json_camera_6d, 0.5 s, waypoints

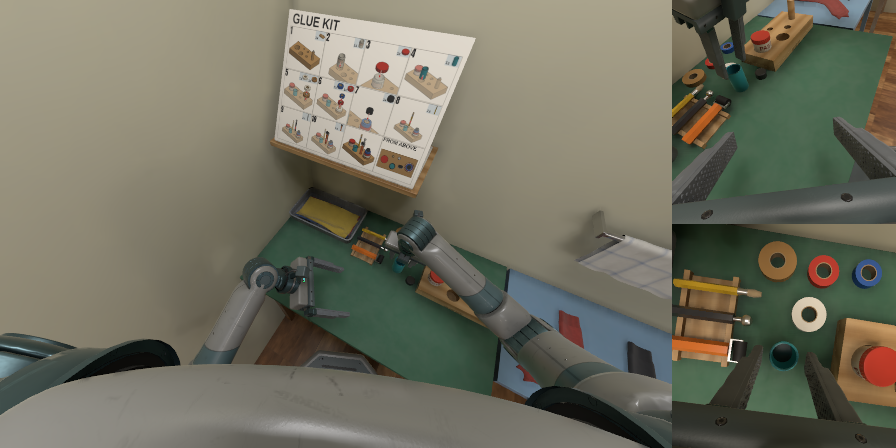R 228 123 796, 13 38 92, 88 39 -28, 55. L 17 203 692, 76 32 57, 10 81 -58, 127. Base. Head 6 54. Camera 799, 0 -58 -81
{"right": {"position": [0.228, 0.123, 0.796], "rotation": [0.464, -0.839, 0.283, 0.877, 0.390, -0.281], "gripper": 0.055}, "left": {"position": [0.017, 0.203, 0.692], "rotation": [0.643, -0.495, -0.584, 0.097, 0.809, -0.580], "gripper": 0.127}, "base": [0.000, 0.000, 0.000], "head": [0.099, 0.947]}

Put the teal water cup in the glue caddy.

{"right": {"position": [0.231, 0.140, 0.826], "rotation": [0.464, -0.840, 0.283, 0.877, 0.390, -0.281], "gripper": 0.055}, "left": {"position": [0.017, 0.202, 0.692], "rotation": [0.644, -0.495, -0.584, 0.097, 0.809, -0.580], "gripper": 0.127}, "base": [0.000, 0.000, 0.000], "head": [0.099, 0.947]}
